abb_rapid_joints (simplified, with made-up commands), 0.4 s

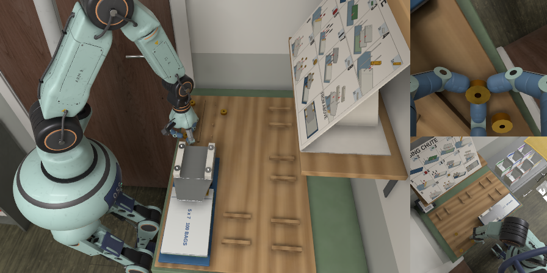R joints -33 23 132 -15 18 -73, 276 195 10, 0 0 -100, -50 87 0, 21, tips 0 -19 132, 16 9 133, -16 9 133. Torso joints 271. Base. Camera 482 -574 932, -12 64 -76, 99 11 -6
MoveAbsJ [-33.0,23.4,132.5,-15.3,17.8,-72.7], v10, fine, tool0;
g_MoveTo 21.3;
Set_thumb [0.0,-19.2,132.5];
Set_index [16.2,9.2,132.6];
Set_middle [-15.9,8.9,132.9];
Set_torso [270.7];
Set_base [0.0,0.0,0.0];

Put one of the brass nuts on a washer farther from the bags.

MoveAbsJ [-33.0,22.7,132.5,-14.8,18.4,-73.2], v20, fine, tool0;
g_MoveTo 5.4;
Set_thumb [0.0,-17.0,130.9];
Set_index [12.7,6.8,130.9];
Set_middle [-13.4,8.1,130.5];
